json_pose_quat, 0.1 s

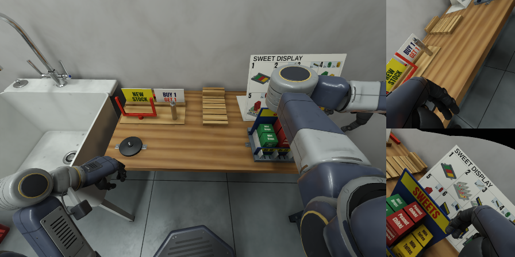R 373 -522 226, 11 -1 -99, 99 12 10, 50, tips 14 14 124, 24 79 126, 7 80 126, -10 40 66, -22 39 59. L 332 200 101, 0 0 -100, -77 64 0, 14, tips 15 -32 124, 24 -61 126, 7 -60 125, -10 -40 66, -22 -40 59. Base. Camera 108 -12 613, 61 -10 -78, -16 -99 0
{"right": {"position": [0.373, -0.522, 0.226], "rotation": [0.045, 0.664, 0.746, 0.030], "gripper": 0.050, "thumb": [0.014, 0.014, 0.124], "index": [0.024, 0.079, 0.126], "middle": [0.007, 0.080, 0.126], "ring": [-0.010, 0.040, 0.066], "little": [-0.022, 0.039, 0.059]}, "left": {"position": [0.332, 0.200, 0.101], "rotation": [0.001, -0.422, 0.906, -0.001], "gripper": 0.014, "thumb": [0.015, -0.032, 0.124], "index": [0.024, -0.061, 0.126], "middle": [0.007, -0.060, 0.125], "ring": [-0.010, -0.040, 0.066], "little": [-0.022, -0.040, 0.059]}, "base": [0.000, 0.000, 0.000]}

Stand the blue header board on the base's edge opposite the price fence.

{"right": {"position": [0.336, -0.550, 0.227], "rotation": [0.041, 0.627, 0.777, 0.027], "thumb": [0.015, 0.014, 0.124], "index": [0.023, 0.080, 0.125], "ring": [-0.010, 0.040, 0.065], "little": [-0.021, 0.039, 0.059]}, "left": {"position": [0.332, 0.199, 0.102], "ring": [-0.010, -0.040, 0.065], "little": [-0.021, -0.040, 0.059]}}
